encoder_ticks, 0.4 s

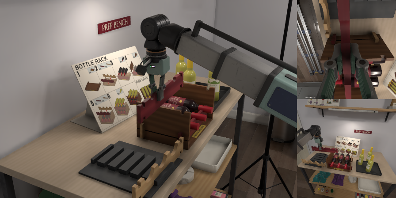R joints 7 108 113 113 -4 -108 82, 696 -96 238, 0 -6 -100, 100 -1 0, 11. Torso joints 612. Camera 244 817 642, 43 -82 -38, -88 -47 0
2131,3278,113,113,2006,820,2986,11,612

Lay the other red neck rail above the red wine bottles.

2251,3290,112,112,2023,814,2864,0,612
